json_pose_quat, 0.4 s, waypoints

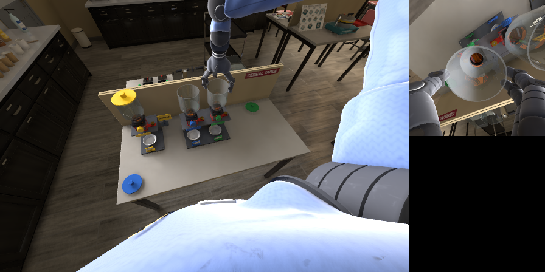R 738 -265 449, 12 -8 -99, 57 82 0, 115, tips 0 -72 177, 15 67 178, -15 66 178. Base. Head -15 56. Camera 126 -25 930, 54 -14 -83, -26 -97 0
{"arm": {"position": [0.738, -0.265, 0.449], "rotation": [0.070, 0.300, 0.951, -0.021], "gripper": 0.115, "thumb": [0.000, -0.072, 0.177], "index": [0.015, 0.067, 0.178], "middle": [-0.015, 0.066, 0.178]}, "base": [0.000, 0.000, 0.000], "head": [-0.261, 0.977]}

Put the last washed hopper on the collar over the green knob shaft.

{"arm": {"position": [0.744, -0.268, 0.449], "rotation": [0.039, 0.301, 0.953, -0.010], "gripper": 0.101, "thumb": [0.000, -0.048, 0.177], "index": [0.015, 0.047, 0.178], "middle": [-0.015, 0.047, 0.179]}}
